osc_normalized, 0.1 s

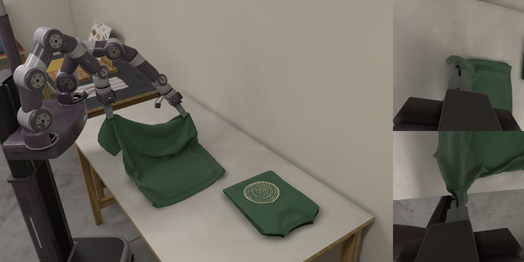R 267 85 314, 3 3 -100, 64 -77 -1, 3. L 590 308 192, 49 1 -87, 40 -89 22, 3. Base. Camera 795 -1509 1137, -7 86 -50, 100 4 -6

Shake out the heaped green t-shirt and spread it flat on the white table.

[0.008, -0.008, 0.001, 0.000, 0.000, 0.000, 0.88, 0.004, -0.005, -0.001, 0.000, 0.000, 0.000, 0.95, -0.006, 0.006, 0.000]
